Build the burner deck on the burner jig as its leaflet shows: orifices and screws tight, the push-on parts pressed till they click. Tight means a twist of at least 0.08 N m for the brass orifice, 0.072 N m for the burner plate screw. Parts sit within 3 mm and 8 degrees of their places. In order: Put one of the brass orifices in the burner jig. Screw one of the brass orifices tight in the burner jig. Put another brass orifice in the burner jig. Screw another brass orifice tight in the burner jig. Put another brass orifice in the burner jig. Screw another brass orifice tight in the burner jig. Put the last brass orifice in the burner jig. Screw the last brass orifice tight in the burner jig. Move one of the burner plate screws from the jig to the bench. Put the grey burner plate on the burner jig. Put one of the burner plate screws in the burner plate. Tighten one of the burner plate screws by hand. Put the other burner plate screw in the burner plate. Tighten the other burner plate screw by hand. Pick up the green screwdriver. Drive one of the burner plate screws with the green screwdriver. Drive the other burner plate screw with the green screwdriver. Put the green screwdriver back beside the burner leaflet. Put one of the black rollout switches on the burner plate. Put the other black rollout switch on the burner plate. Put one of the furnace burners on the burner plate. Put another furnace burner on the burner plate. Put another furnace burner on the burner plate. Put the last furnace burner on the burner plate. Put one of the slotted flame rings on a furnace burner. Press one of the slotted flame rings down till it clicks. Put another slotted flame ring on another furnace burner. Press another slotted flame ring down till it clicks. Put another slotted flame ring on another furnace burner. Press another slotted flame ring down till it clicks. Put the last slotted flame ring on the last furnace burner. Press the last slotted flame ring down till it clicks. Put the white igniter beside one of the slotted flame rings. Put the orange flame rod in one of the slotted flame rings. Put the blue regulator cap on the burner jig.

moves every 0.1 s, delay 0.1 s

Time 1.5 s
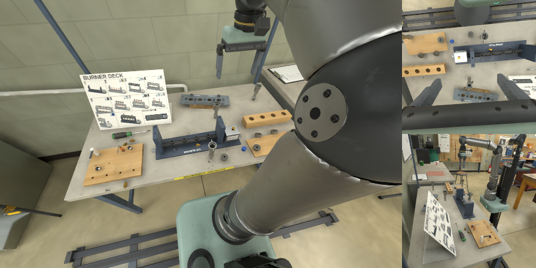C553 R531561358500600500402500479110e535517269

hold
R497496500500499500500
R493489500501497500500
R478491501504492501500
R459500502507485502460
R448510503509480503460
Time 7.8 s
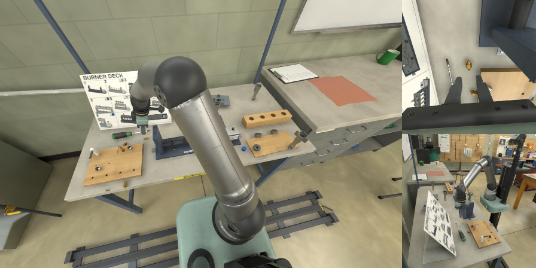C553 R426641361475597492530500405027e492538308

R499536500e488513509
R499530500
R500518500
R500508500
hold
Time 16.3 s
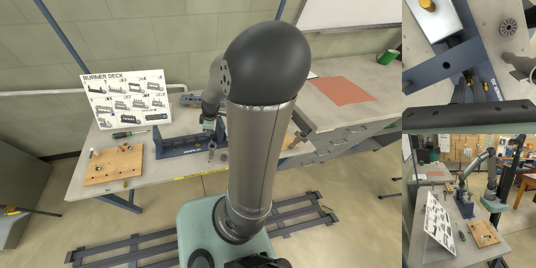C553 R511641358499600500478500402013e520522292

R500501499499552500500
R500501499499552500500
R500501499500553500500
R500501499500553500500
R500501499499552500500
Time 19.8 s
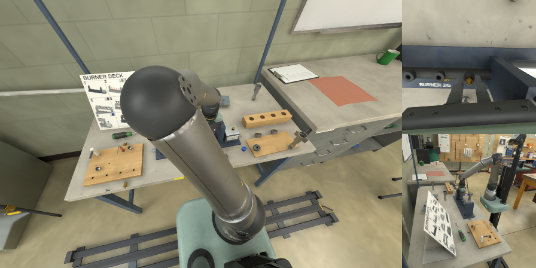C553 R511642358500600500591500541022e490531287

R500500500500450500500
R500500500500450500500e520492502
R500500500500449500500
R500500500500449500500
R500499500500450501500
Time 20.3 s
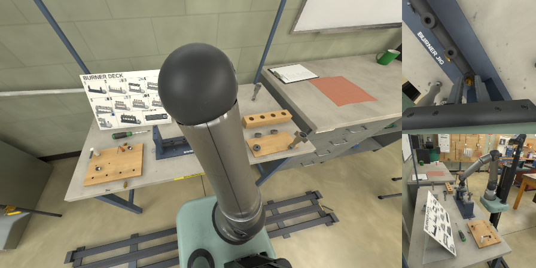C553 R511642358500600500516500599022e503525289

R500499500500450501500
R500500500500449500500
R500500500500449500500
R500500500500450500500
R500500500500450500500
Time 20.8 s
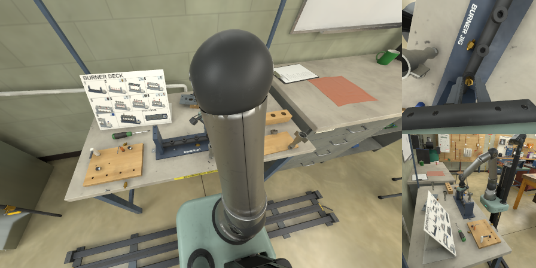C553 R511642358500600500427500568022e512523290

R500500500500449500500e505500501
R500500500500449500500
R499500500500450500500
R500500500500450500500
R500500500500449500500
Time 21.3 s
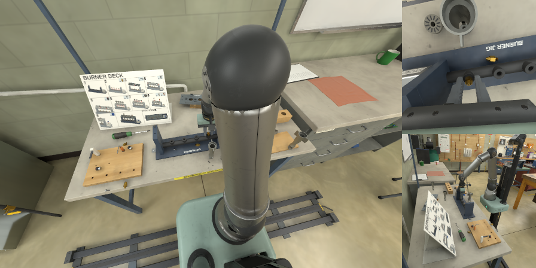C553 R511641358500600500402500478022e516522291

R500500500500449500500
R500500500500449500500
R500500500500450500500
R500500500501450500500
R500500500501449500500
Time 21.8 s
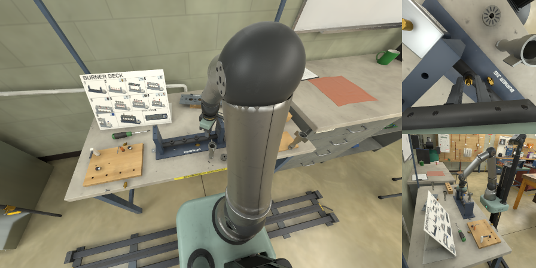C553 R511641358500600499464499407022e520522292

R500500500500453500500
R500500500500460500500
R500500500500473500500
R501500500500488500500
R500500500
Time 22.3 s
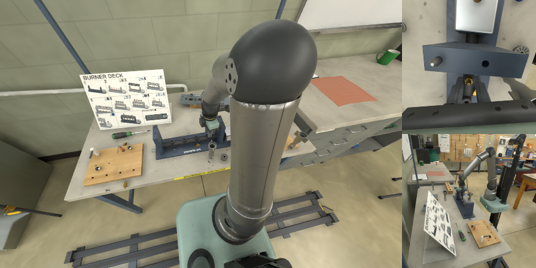C553 R511641358500600500541500409022e523521292

hold
R500500500500501500478
hold
hold
hold
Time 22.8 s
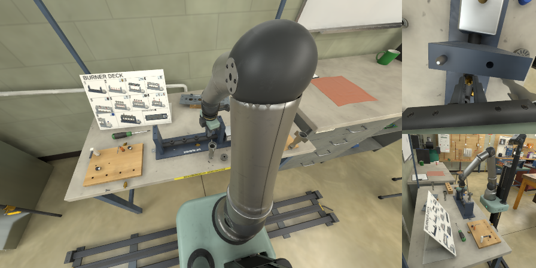C553 R511641358500600500543500410013e523521292

R500500500500502500500
R500500500500514500500
R500500500500529500500
R500500500500540500500e492500499
R500500500500547500500
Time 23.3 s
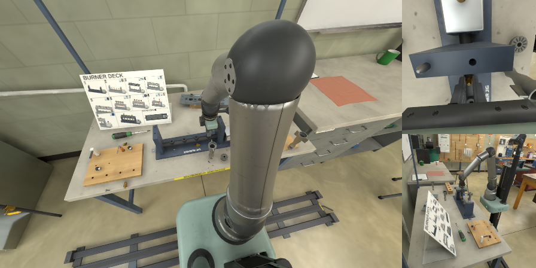C553 R511641358500600500514500401013e522522292

R500500500500550500500
R500500500500551500500
R500500499500551500500
R500500499500551500500
R500500499499550500500
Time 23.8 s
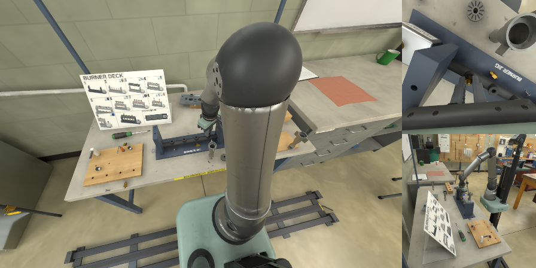C553 R511642358500600501426500433013e519522291

R500500499499550500500
R500500499500551500500
R500500499500551500500e490502498
R500500499499551500500
R500500499500551500500
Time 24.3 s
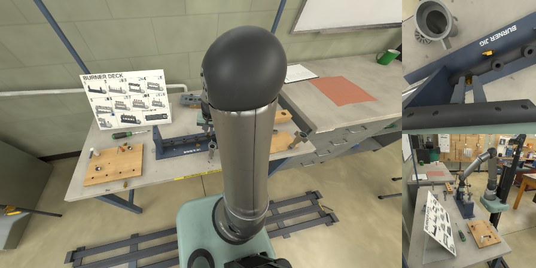C553 R511642358500600500403500524013e515522291

R500500499500551500500
R500500499500550500500
R500500499500550501500e486503497
R500500499500551501500
R500500499500551500500
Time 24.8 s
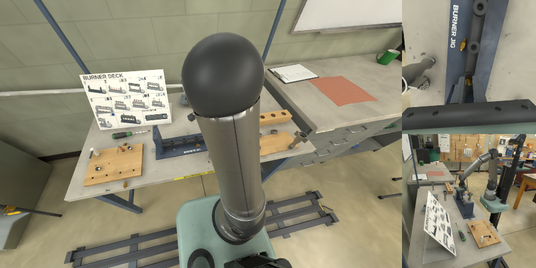C553 R511642358500600500466500594013e509524289

R500500499499550500500
R500500500499550500500
R500500500500551500500
R500500500500551500500
R500500500500551500500
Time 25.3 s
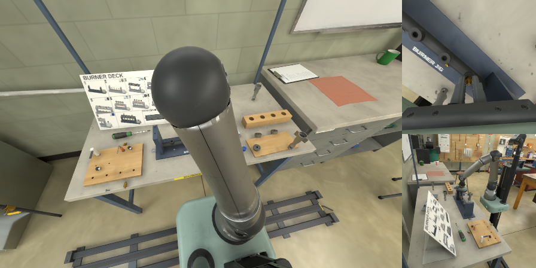C553 R511642358499600500559500581013e499526288

R500500500500551499500
R500500500500549499500e469516497
R500500500500543500500
R500500500500534500500
R500499500500519500500
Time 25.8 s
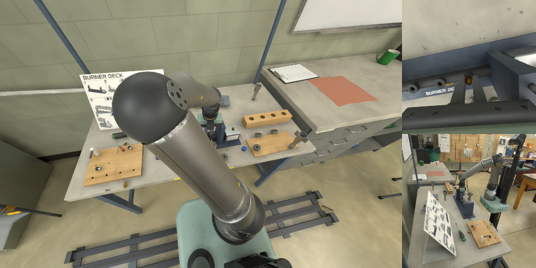C553 R511642358499600500600501504013e485533287

R500499500500506500500
R500499500500501500500
hold
R500499500500500500510
R500499500500500500509
hold
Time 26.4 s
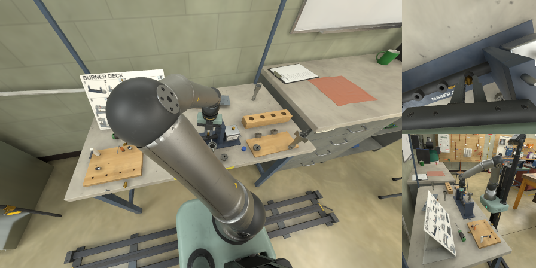C553 R511642358500600500600500492021e482535287

hold
R500501500500497500500
R500501500500485500500
R500500500500472500500
R500500500500460500500
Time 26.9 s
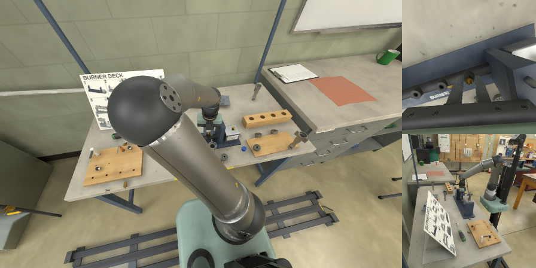C553 R511642358500600500600500503022e484534287

R500500500500452500500
R501499500500450500500
R500499500500450500500
R500500500500450500500
R500500500500449500500
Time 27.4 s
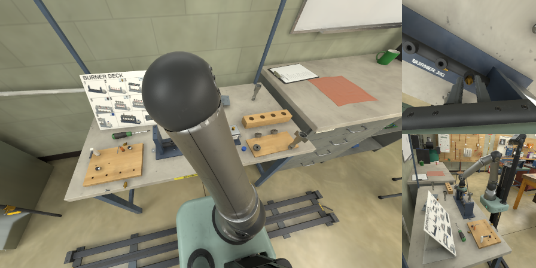C553 R511641358500600500561500579022e497527288

R500500500500449500500
R500500500500450500500
R500500500500450500500
R500500500500450500500
R500500500500449500500
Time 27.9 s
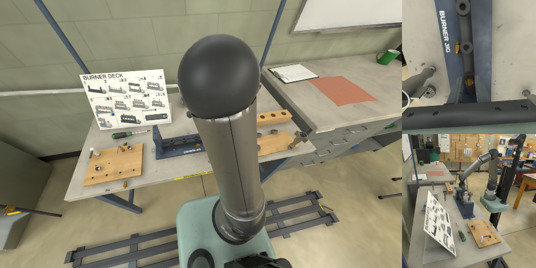C553 R511641358500600500468500595022e508524289

R500500500500449500500
R500500500500450500500e507498501
R500500500500450500500
R500500500500449500500
R501500500500449500500
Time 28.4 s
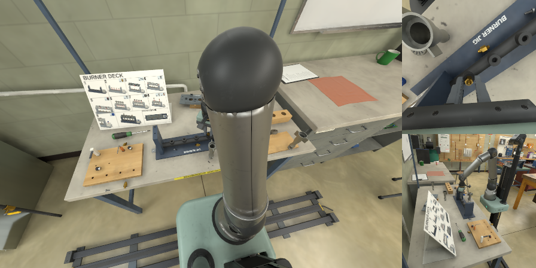C553 R511642358500600500404500526022e514522290

R500500500500450500500
R500500500500450500500
R500500500500449500500
R500500500500449500500
R500500500500449500500
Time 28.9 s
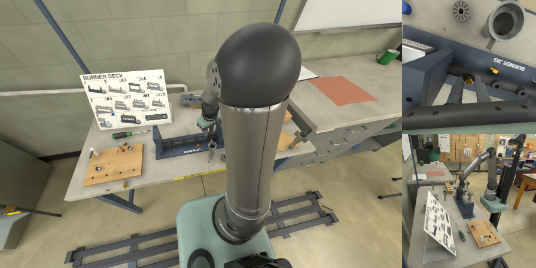C553 R511642358500600500425500434022e519522291

R500500500500449500500
R500499500500450500500
R500499500500451500500
R500500500500457500500e500500500
R500501500500466500500
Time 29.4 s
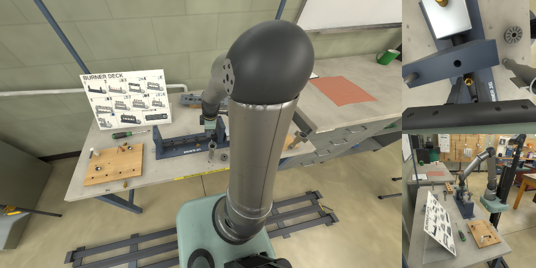C553 R511641358500600500512500401022e522522292

R499500500500480500500
hold
hold
R500500500500500500478
hold
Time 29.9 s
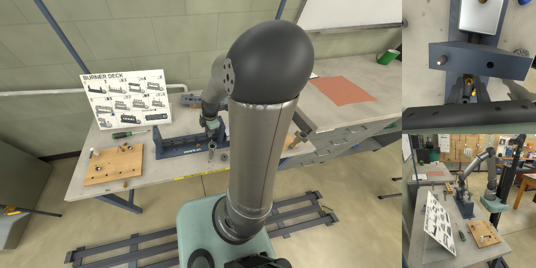C553 R511641358500600500543500410022e522522292

hold
hold
R500500500500503500500
R500500500500515500500
R500500500500528500500
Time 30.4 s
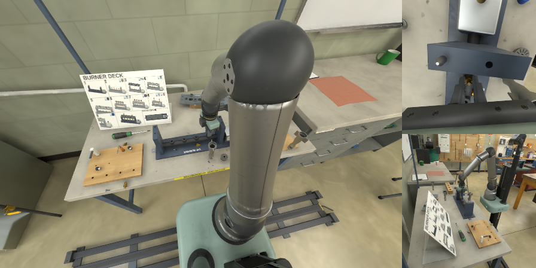C553 R511641358500600500539500408013e522522292

R500500500500540500500
R500500500500547500500
R500500500500550500500
R500500500500551500500
R500500499500551500500
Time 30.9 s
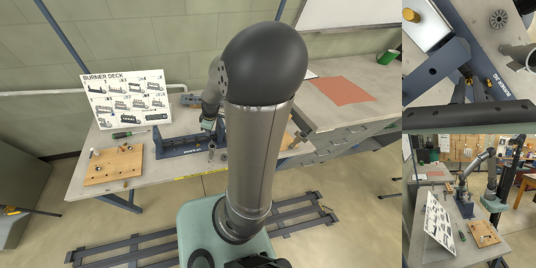C553 R511641358499600500458500409013e520522292

R500500499500551500500
R500500499499551500500
R500500499499550500500e490501499
R500500499500550500500
R500500499500551500500
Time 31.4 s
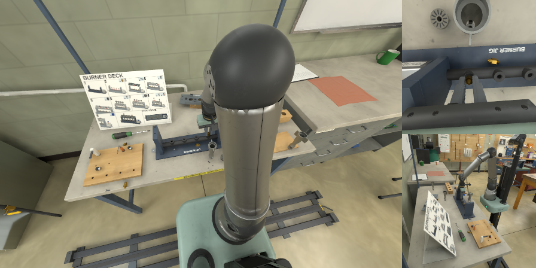C553 R511642358500600500401500484013e517522291

R500500499499551500500
R500500499499551500500
R500500499500551500500
R500500499500551500500e487503498
R500500499500550500500
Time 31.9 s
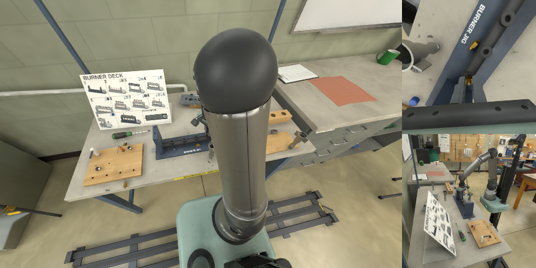C553 R511642358500600500433500574013e512523290

R500500499500550500500
R500500499500551501500
R500500500500551500500
R500500500499551500500e479507498
R500500500500551500500
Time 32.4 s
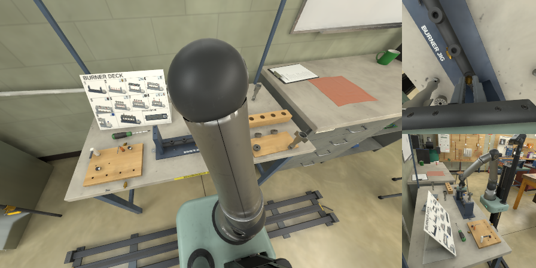C553 R511642358500600500524500597013e504525289

R500500500500551500500
R500500500500550500500
R500500500500550500500
R500500500500549500500
R500500500500543499500
